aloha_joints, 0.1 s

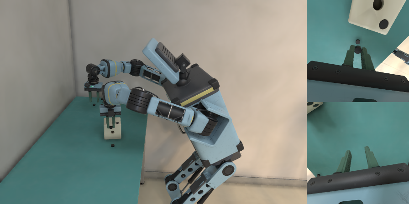R joints 137 38 -105 69 -76 92 -52, 619 -312 151, 0 0 -100, 99 -16 0, 36. L joints 142 8 -109 84 -64 78 -14, 507 -5 124, -1 1 -100, -99 -11 1, 18. Torso joints 381. Base. Camera 477 1219 786, -15 -91 -39, -99 14 5
[2.481, 0.135, -1.909, 1.468, -1.122, 1.365, -0.251, 0.17, 2.389, 0.670, -1.827, 1.209, -1.326, 1.604, -0.904, 0.33, 0.381, 0.000, 0.000, 0.000]

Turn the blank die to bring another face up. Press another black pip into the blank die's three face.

[2.467, -0.001, -1.875, 1.339, -1.102, 1.394, -0.231, 0.09, 2.397, 0.667, -1.838, 1.207, -1.318, 1.600, -0.905, 0.33, 0.381, 0.000, 0.000, 0.000]
